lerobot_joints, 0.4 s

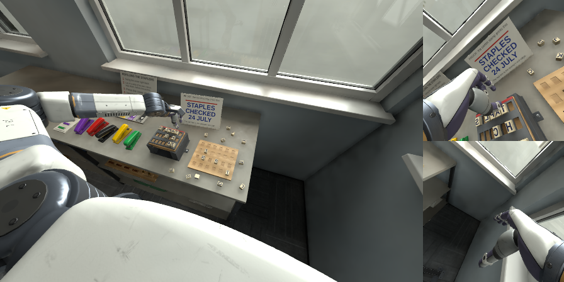R joints 16 141 -51 130 -40 8 159, 345 -471 305, 0 0 -100, 100 0 0, 96, tips 15 -12 123, 21 106 124, 4 106 125, -13 107 122, -28 104 102. L joints 86 75 -110 109 46 -44 63, 532 381 143, 0 -1 -100, -100 -10 0, 16, tips 15 -25 125, 15 -68 126, 7 -43 71, -10 -40 63, -22 -40 57. Torso joints 752. Base. Head 22 53. Camera 117 28 676, 56 23 -80, 38 -93 0
{"right_j1.pos": 16.2, "right_j2.pos": 140.7, "right_j3.pos": -51.4, "right_j4.pos": 130.4, "right_j5.pos": -40.1, "right_j6.pos": 8.2, "right_j7.pos": 158.8, "right_grip.pos": 100, "right_thumb_x.pos": 14.9, "right_thumb_y.pos": -12.0, "right_thumb_z.pos": 123.1, "right_index_x.pos": 21.1, "right_index_y.pos": 105.6, "right_index_z.pos": 124.2, "right_middle_x.pos": 3.9, "right_middle_y.pos": 106.3, "right_middle_z.pos": 125.3, "right_ring_x.pos": -12.6, "right_ring_y.pos": 106.7, "right_ring_z.pos": 121.6, "right_little_x.pos": -28.1, "right_little_y.pos": 104.4, "right_little_z.pos": 102.2, "left_j1.pos": 86.1, "left_j2.pos": 74.5, "left_j3.pos": -109.8, "left_j4.pos": 109.2, "left_j5.pos": 45.9, "left_j6.pos": -44.4, "left_j7.pos": 62.6, "left_grip.pos": 16, "left_thumb_x.pos": 15.0, "left_thumb_y.pos": -24.7, "left_thumb_z.pos": 124.8, "left_index_x.pos": 15.2, "left_index_y.pos": -68.5, "left_index_z.pos": 125.8, "left_middle_x.pos": 6.8, "left_middle_y.pos": -42.5, "left_middle_z.pos": 70.9, "left_ring_x.pos": -9.9, "left_ring_y.pos": -40.4, "left_ring_z.pos": 63.4, "left_little_x.pos": -22.1, "left_little_y.pos": -40.2, "left_little_z.pos": 57.0, "t1.pos": 752.5, "forward.pos": 0.0, "left.pos": 0.0, "turn_left.pos": 0.0, "pan.pos": 22.1, "tilt.pos": 53.1}

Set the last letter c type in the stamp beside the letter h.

{"right_j1.pos": 16.3, "right_j2.pos": 140.7, "right_j3.pos": -51.5, "right_j4.pos": 130.3, "right_j5.pos": -40.1, "right_j6.pos": 8.2, "right_j7.pos": 158.7, "right_grip.pos": 100, "right_thumb_x.pos": 14.9, "right_thumb_y.pos": -12.0, "right_thumb_z.pos": 123.1, "right_index_x.pos": 21.1, "right_index_y.pos": 105.6, "right_index_z.pos": 124.3, "right_middle_x.pos": 3.9, "right_middle_y.pos": 106.3, "right_middle_z.pos": 125.3, "right_ring_x.pos": -12.6, "right_ring_y.pos": 106.7, "right_ring_z.pos": 121.6, "right_little_x.pos": -28.1, "right_little_y.pos": 104.3, "right_little_z.pos": 102.2, "left_j1.pos": 78.5, "left_j2.pos": 56.0, "left_j3.pos": -106.7, "left_j4.pos": 99.4, "left_j5.pos": 38.4, "left_j6.pos": -49.7, "left_j7.pos": 77.5, "left_grip.pos": 16, "left_thumb_x.pos": 14.9, "left_thumb_y.pos": -25.0, "left_thumb_z.pos": 124.9, "left_index_x.pos": 15.2, "left_index_y.pos": -68.1, "left_index_z.pos": 125.8, "left_middle_x.pos": 6.1, "left_middle_y.pos": -43.7, "left_middle_z.pos": 73.8, "left_ring_x.pos": -9.8, "left_ring_y.pos": -40.1, "left_ring_z.pos": 66.2, "left_little_x.pos": -21.4, "left_little_y.pos": -38.9, "left_little_z.pos": 59.1, "t1.pos": 752.5, "forward.pos": -0.1, "left.pos": -0.1, "turn_left.pos": 0.0, "pan.pos": 22.1, "tilt.pos": 53.1}
